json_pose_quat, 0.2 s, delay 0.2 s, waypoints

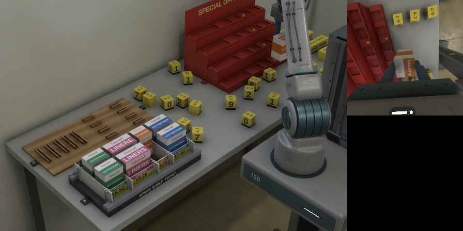R -384 -403 177, -1 0 -100, 10 99 0, 49. Base. Camera 1174 622 1115, -56 -59 -58, -72 69 0
{"arm": {"position": [-0.384, -0.403, 0.177], "rotation": [0.007, -0.050, -0.999, 0.001], "gripper": 0.049}, "base": [0.000, 0.000, 0.000]}

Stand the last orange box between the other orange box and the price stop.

{"arm": {"position": [-0.280, -0.394, 0.197], "rotation": [0.002, -0.054, -0.999, 0.000], "gripper": 0.047}, "base": [0.000, 0.000, -0.001]}
